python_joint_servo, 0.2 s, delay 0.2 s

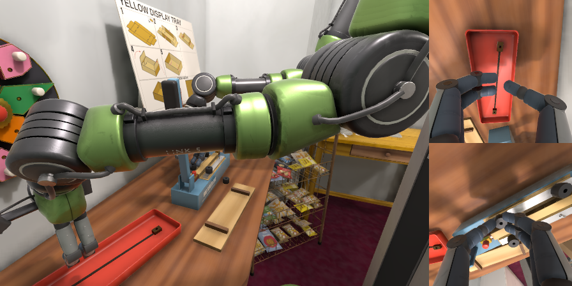R joints -23 16 72 27 -63 129, 544 16 84, -4 -7 -100, -39 -92 8, 11, tips 0 -16 144, 12 12 145, -12 14 146. L joints 25 15 70 36 -57 122, 589 390 77, 6 -2 -100, 93 -35 7, 9, tips 0 14 129, 12 -13 131, -12 -13 131. Torso joints 826. Base. Camera 274 569 382, 31 -88 -35, -94 -34 2
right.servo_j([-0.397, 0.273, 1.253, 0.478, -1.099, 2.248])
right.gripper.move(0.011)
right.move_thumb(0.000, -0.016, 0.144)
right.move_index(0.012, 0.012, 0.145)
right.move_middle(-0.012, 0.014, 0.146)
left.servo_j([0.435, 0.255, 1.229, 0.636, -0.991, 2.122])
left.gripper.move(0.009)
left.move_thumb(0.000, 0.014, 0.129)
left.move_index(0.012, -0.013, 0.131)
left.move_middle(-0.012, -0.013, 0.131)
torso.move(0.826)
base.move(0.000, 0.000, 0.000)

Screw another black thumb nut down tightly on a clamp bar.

right.servo_j([-0.438, 0.219, 1.325, 0.233, -0.932, 2.741])
right.gripper.move(0.000)
right.move_thumb(0.000, 0.011, 0.130)
right.move_index(0.012, -0.004, 0.138)
right.move_middle(-0.012, -0.009, 0.136)
left.servo_j([0.436, 0.254, 1.230, 0.636, -0.991, 2.121])
left.move_index(0.012, -0.012, 0.130)
left.move_middle(-0.012, -0.012, 0.130)
